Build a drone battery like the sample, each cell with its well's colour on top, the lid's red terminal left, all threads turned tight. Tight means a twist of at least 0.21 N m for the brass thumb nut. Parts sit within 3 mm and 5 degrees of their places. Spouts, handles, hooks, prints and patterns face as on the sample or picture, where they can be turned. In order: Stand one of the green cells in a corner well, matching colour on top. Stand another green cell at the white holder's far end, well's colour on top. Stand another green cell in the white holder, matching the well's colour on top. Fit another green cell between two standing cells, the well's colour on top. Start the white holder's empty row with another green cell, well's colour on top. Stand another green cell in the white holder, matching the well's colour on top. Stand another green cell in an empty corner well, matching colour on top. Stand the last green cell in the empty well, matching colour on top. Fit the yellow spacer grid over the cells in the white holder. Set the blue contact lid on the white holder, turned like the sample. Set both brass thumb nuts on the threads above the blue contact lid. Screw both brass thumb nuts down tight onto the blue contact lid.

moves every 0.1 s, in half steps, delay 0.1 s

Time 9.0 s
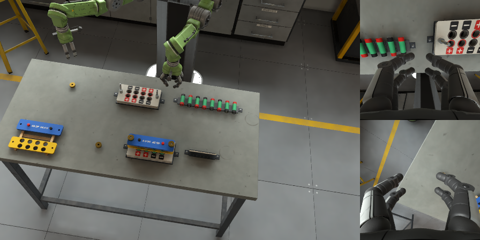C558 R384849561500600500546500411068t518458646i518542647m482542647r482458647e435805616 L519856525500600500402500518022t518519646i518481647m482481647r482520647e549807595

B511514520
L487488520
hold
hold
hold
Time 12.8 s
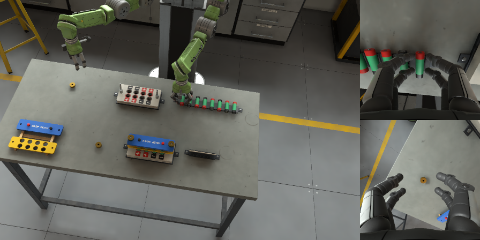C558 R389849554500600500549500413068t518458646i518542647m482542647r482458647e440805610 L525880521509600499401509514022t518519646i518481647m482481647r482520647e552819593

L503510502500502500500
hold
L502500501500500500500
hold
Lm500499500
hold
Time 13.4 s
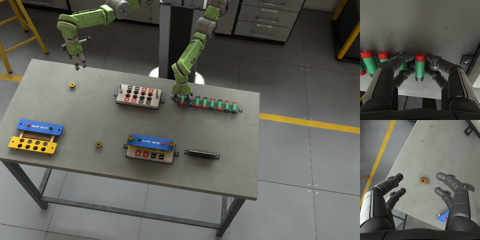C558 R389849554500600500549500413068t518458646i518542647m482542647r482458647e440805610 L525882521509600499402509515022t518519646i518481647m482481647r482520647e552819593

Lt500495500i500505500m500505500r500495500
hold
Lt500495500i500505500m500505500r500495500
Lt500498499i500504498m500503498r500496498
Lt500493497i500512495m500511495r500489495
Lt500488494i500519491m500518492r500482492
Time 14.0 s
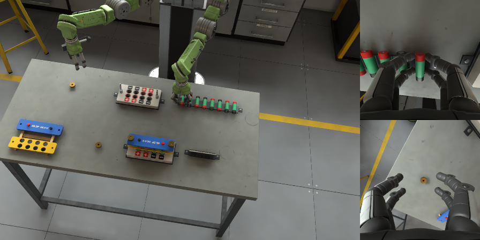C558 R389849554500600500549500413068t518458646i518542647m482542647r482458647e440805610 L525882521509600499401509515016t518516647i518484646m482484646r482517646e552819593

L503494502t500486494i500520491m500519492r500480491
L503482504r500480492
L503464504i500519492r500481492
L502440501
L502420501
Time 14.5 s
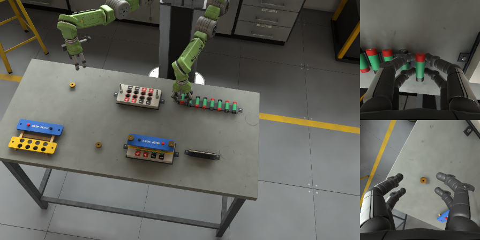C558 R389849554500600500549500413068t518458646i518542647m482542647r482458647e440805610 L525873521509600498401509515015t518516646i518484646m482485646r482516646e552817593

L499404502
L491404504495502502500
L474414506483504506500
L454436509471506511500
L432458515459510516500
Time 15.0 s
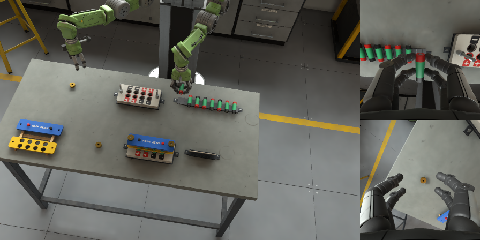C558 R389849554500600500549500413068t518458646i518542647m482542647r482458647e440805610 L520854522504599487402506516015t518516646i518484646m482485646r482516646e552810597

L416472515448512519500
L406482516442514523500
L402486516438514525500
L402488516438516525500
L403488515435516526500
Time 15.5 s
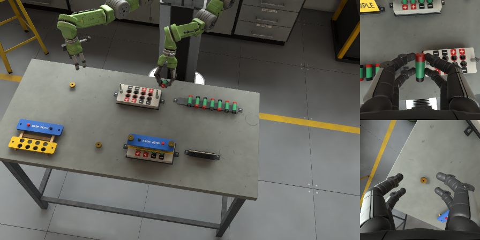C558 R389849554500600500549500413068t518458646i518542647m482542647r482458647e439805610 L492848524480576438404499528015t518516646i518484646m482485646r482516646e554826614

L403488515435514526500
L403490515437514527500
L399488513438516525500
L402492512438516525500
L406498512439514523500
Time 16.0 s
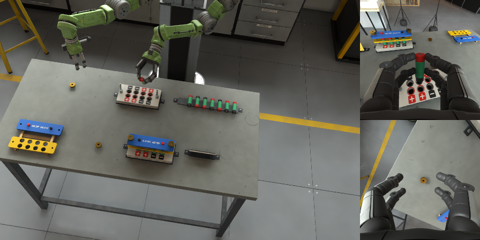C558 R389849554500600500549500413068t518458646i518542647m482542647r482458647e439805610 L469844526462533414408497540015t518516646i518484646m482485646r482516646e556838622

L418512512447514521500
L436530508460512514500
L460554505475508509500
L482574504486504504500
L496582503
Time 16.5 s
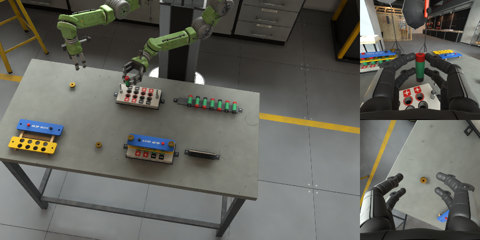C558 R389849554500600500549500413068t518458646i518542647m482542647r482458647e440805610 L454853528453501412412500547015t518516646i518484646m482485646r482516646e551847621

L502578501499502502500
L502564501
L502544501
L502524501
hold
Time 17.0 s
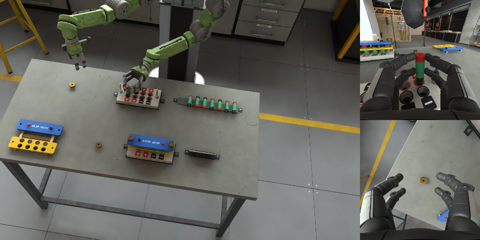C558 R389849554500600500549500413068t518458646i518542647m482542647r482458647e440805610 L454867528452500412412500548015t518516646i518484646m482485646r482516646e550849620

L503502502
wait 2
L502500501
L503504499
L504506497
L503508499498500499500
